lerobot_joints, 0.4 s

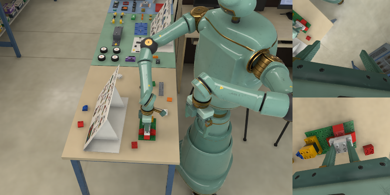R joints 79 8 -113 70 -117 73 -102, 468 -38 66, 0 -1 -100, 52 86 -1, 31. L joints 120 57 -108 114 139 -107 89, 410 269 375, 1 0 -100, 0 100 0, 110. Torso joints 424. Base. Camera 922 790 1213, -34 -63 -70, -88 47 0
{"right_j1.pos": 78.8, "right_j2.pos": 7.5, "right_j3.pos": -113.4, "right_j4.pos": 69.6, "right_j5.pos": -116.6, "right_j6.pos": 72.9, "right_j7.pos": -102.3, "right_grip.pos": 28, "left_j1.pos": 120.0, "left_j2.pos": 56.6, "left_j3.pos": -107.9, "left_j4.pos": 113.9, "left_j5.pos": 138.7, "left_j6.pos": -107.3, "left_j7.pos": 89.1, "left_grip.pos": 100, "t1.pos": 424.4, "forward.pos": 0.0, "left.pos": 0.0, "turn_left.pos": 0.0}

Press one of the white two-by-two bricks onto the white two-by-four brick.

{"right_j1.pos": 78.1, "right_j2.pos": 7.3, "right_j3.pos": -113.5, "right_j4.pos": 68.8, "right_j5.pos": -116.7, "right_j6.pos": 72.3, "right_j7.pos": -102.4, "right_grip.pos": 18, "left_j1.pos": 120.0, "left_j2.pos": 56.6, "left_j3.pos": -107.9, "left_j4.pos": 113.7, "left_j5.pos": 138.8, "left_j6.pos": -107.4, "left_j7.pos": 88.9, "left_grip.pos": 100, "t1.pos": 423.9, "forward.pos": 0.0, "left.pos": 0.0, "turn_left.pos": 0.0}
